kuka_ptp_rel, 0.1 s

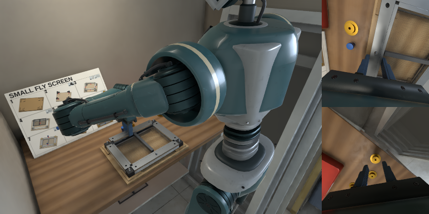R joints 85 52 -116 94 -96 61 -90, 456 -298 892, 0 0 -100, -73 -69 0, 39. L joints 65 33 -91 94 -113 77 147, 440 127 876, 0 0 -100, -99 12 0, 33. Torso joints 498. Base. Camera -208 524 1479, 61 -58 -54, -71 -71 -4

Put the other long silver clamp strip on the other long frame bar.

R: PTP_REL {A1 -0.01, A2 -0.03, A3 0.00, A4 -0.05, A5 0.02, A6 0.00, A7 -0.02}
L: PTP_REL {A1 -0.19, A2 -0.05, A3 -0.05, A4 -0.36, A5 -0.11, A6 -0.25, A7 -0.24}
L: GRIP(22.8)
